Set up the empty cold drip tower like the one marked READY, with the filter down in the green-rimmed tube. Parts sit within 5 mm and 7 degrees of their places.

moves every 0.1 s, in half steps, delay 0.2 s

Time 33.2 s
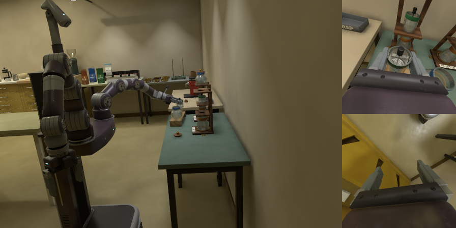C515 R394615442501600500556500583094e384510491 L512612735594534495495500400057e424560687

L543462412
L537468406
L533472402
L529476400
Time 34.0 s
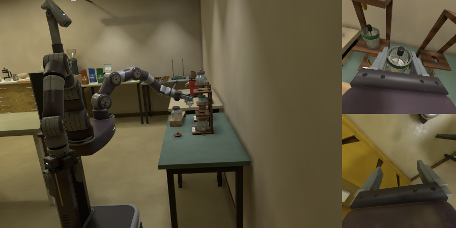C515 R394615442501600500556500583094e384510491 L529600696594534496495500400057e431539663

L513486434
L508490456
L504492480
hold
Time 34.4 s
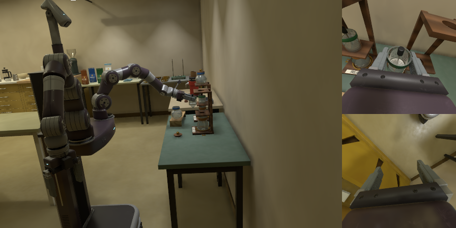C515 R394615442501600500556500583094e384510491 L533597681594534495495500400057e432535655

hold
hold
L496498500
hold
L498498500
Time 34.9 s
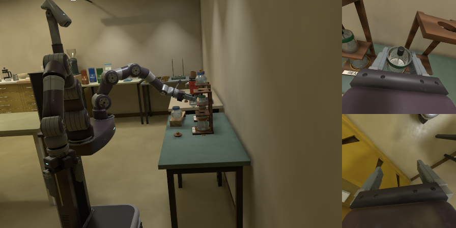C515 R394615442501600500556500583094e384510491 L533597680594534495495500400057e432534655

hold
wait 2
L508498482
L518498460
L527498444
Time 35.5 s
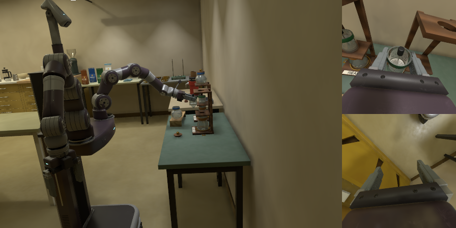C515 R394615442501600500556500583094e384510491 L533597680594534495495500400057e432535654

L531496436
L533498430
L531500432
L525502446
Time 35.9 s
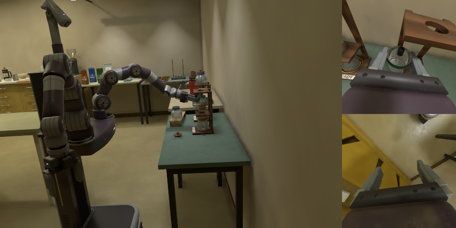C515 R394615442501600500556500583094e384510491 L541598666594534495495500400057e435535647

L516508462
L508520480
L502532492
L500532498
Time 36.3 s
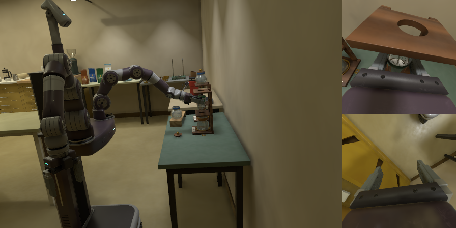C515 R394615442501600500556500583094e384510491 L545599657594534495495500400057e438538643

L498528500
L496516502
hold
hold
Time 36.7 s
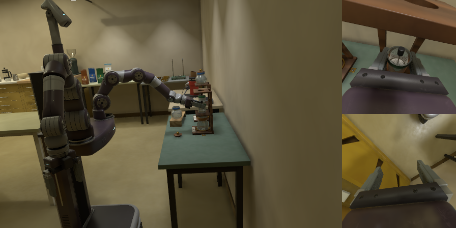C515 R394615442501600500556500583094e384510491 L545606657594534495495500400057e440542643

hold
L498502500498500502515
hold
L498500500500500500500
hold
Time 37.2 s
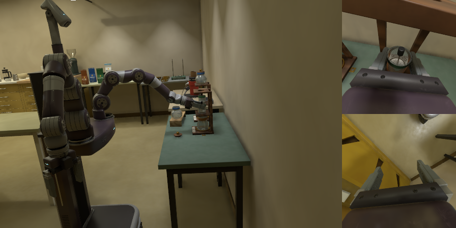C515 R394615442501600500556500583094e384510491 L545607657594534495495500400072e440542643

L486496502500500500510
L464494504
L440492505
L424492507
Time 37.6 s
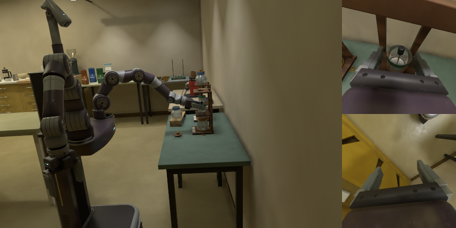C515 R394615442501600500556500583094e384510491 L543606657594534495495500400082e438540643

L420490515500500500512
L426484529500502502500
L429478551500504504500
L433472571500504506500
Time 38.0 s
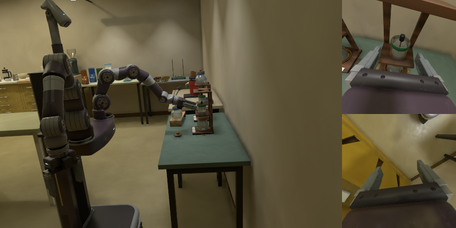C515 R394615442501600500556500583094e384510491 L528605659594534495495500400094e428533644

L435474583500504506500
L437484589502504508500
L437498589502504508500
L437514591500504508500
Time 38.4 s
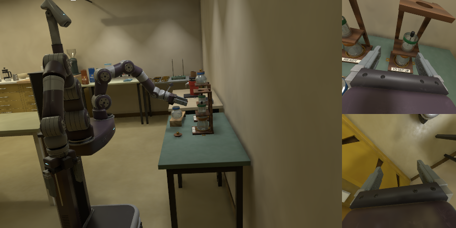C515 R394615442501600500556499583094e384510491 L512599676592539492491500400094e420527652

L439526589500504506500
L441538585502504506500
L443546581502502506500
L447548575500502506500
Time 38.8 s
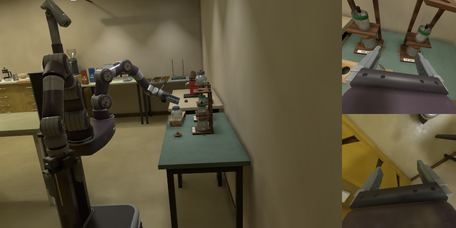C515 R394615442501600500556499583094e384510491 L500603692590542489488500401094e415530664

L455542562500502506500
L468532544502502504500
L482518526502500502500
L494508510
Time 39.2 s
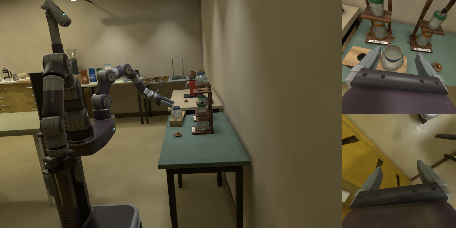C515 R394615442501600500556499583094e384510491 L490613707588546488486500401094e413536674

hold
hold
hold
hold
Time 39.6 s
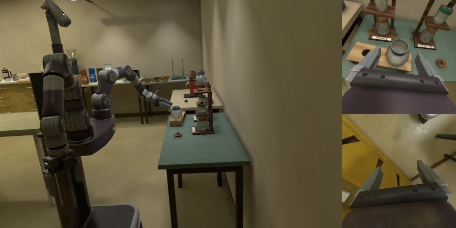C515 R394615442501600500556500583094e384510491 L488615709588547488486500401094e413537675

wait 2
L514506496
L530512494500500500486
L542516492
L544514492
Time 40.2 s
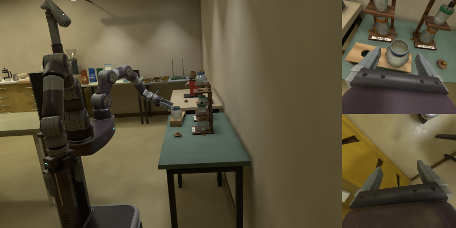C515 R394615442501600500556500583094e384510491 L491616708588547488486500401089e415539675

L538508494500500500500
L528502494
L516500496
hold
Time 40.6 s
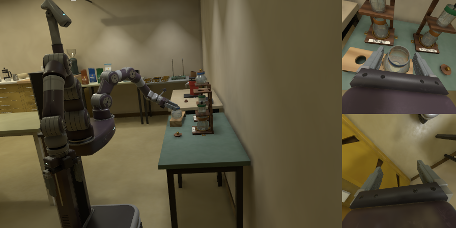C515 R394615442501600500556500583094e384510491 L500619707587547487486500401080e420542675

hold
L498498500500500500468
hold
hold
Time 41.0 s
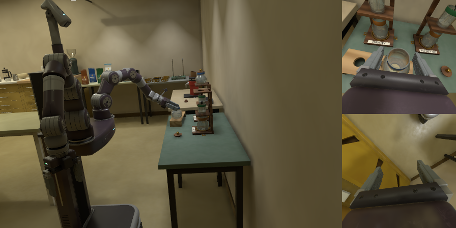C515 R394615442501600500556500583094e384510491 L500619707587547488486500401065e420543675

hold
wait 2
L498478500
L498458498
L500440498
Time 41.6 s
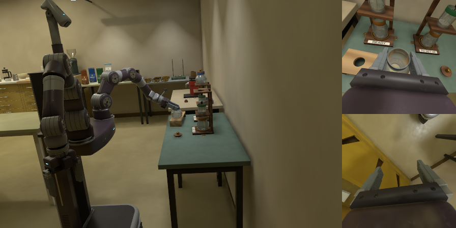C515 R394615442501600500556500583094e384510491 L500617707587547488486500401056e420542674

L504430494
L510424484
L518418476
L526414466
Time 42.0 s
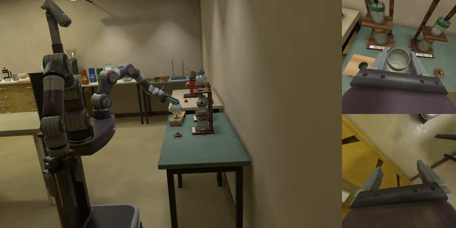C515 R394615442501600500556500583094e384510491 L502603705587547488486500401056e418533670

L530408460500500498500
L532406456
L534404456
L534406458
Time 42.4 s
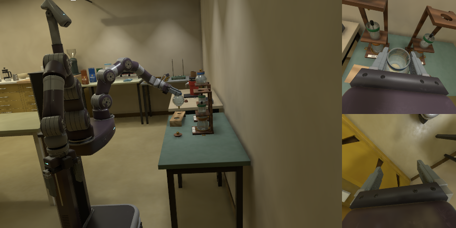C515 R394615442501600500556500583094e384510491 L508585698587547488486500401056e416522661

L534406458
L532408460
L528416462
L520438472
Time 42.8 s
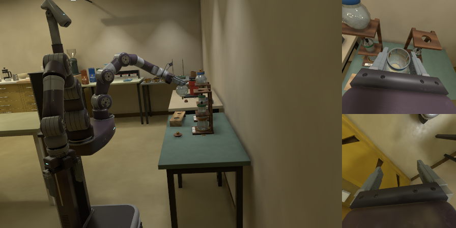C515 R394615442501600500556500583094e384510491 L516565689587548488486500401056e416515653

L514458482
L506478492
hold
hold
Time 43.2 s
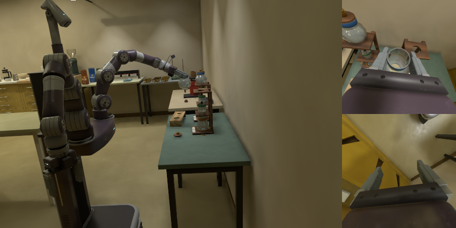C515 R394615442501600500556500583094e384510491 L520556684587547488486500401056e416512650

hold
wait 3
L512484484
L528470466
L543460448500500498500
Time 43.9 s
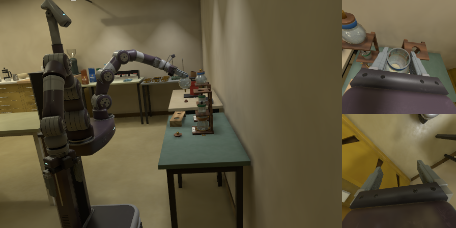C515 R394615442501600500556500583094e384510491 L521555683587547488486500401056e416512650

L551458439
L553470435
L553484435
L553492437
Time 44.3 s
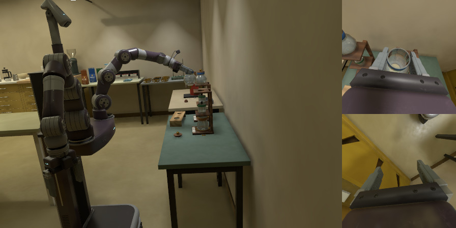C515 R394615442501600500556500583094e384510491 L532548671587547488486500401056e421512645

L551498439
L539508452
L524520470
L510530488
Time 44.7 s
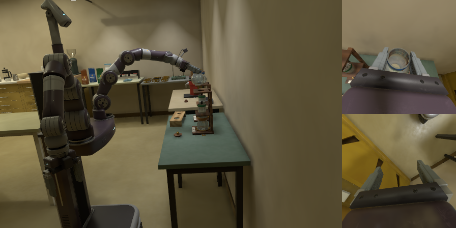C515 R394615442501600500556500583094e384510491 L543548658587547488486500401056e427514641

L500538496
L498538502
L498534502
L498520502
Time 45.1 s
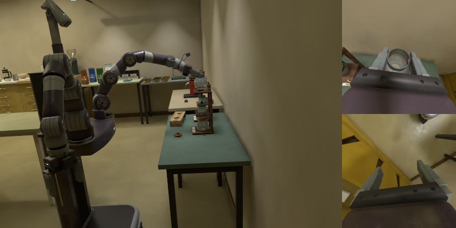C515 R394615442501600500556500583094e384510491 L545557656588547488486500401056e429517641

hold
hold
hold
L498498502500500500500
hold
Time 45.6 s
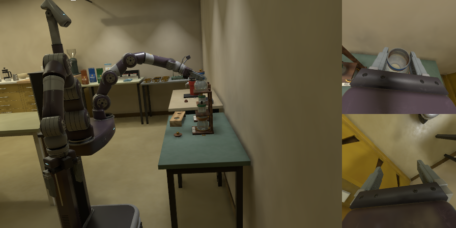C515 R394615442501600500556500583094e384510491 L545558656588547488486500401056e430517641

hold
hold
L498498502500500500514
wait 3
L490496502500500500510
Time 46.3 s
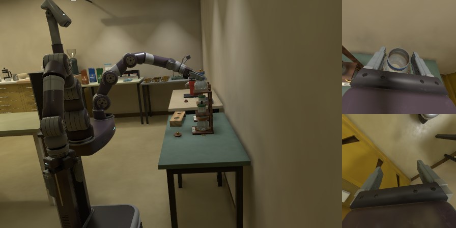C515 R394615442501600500556500583094e384510491 L545558657588547488486500401070e430517641

L468488504
L450482505
L442476507
L444486507500502502514
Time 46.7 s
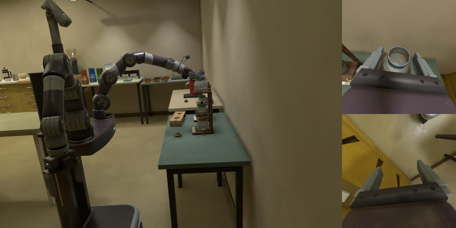C515 R394615442501600500556500583094e384510491 L541557657588547488486500401080e425514640

L448512503
L450540495500504504500
L448570489500508506500
L448588485502510508500
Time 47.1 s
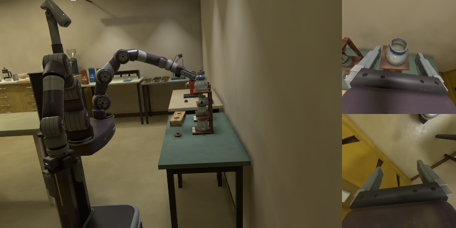C515 R394615442501600500556500583094e384510491 L529557657587547487485500401094e416511639

L452596483502510508500
L454600481502510508500
L454602481502508508500
L454600481502508510500
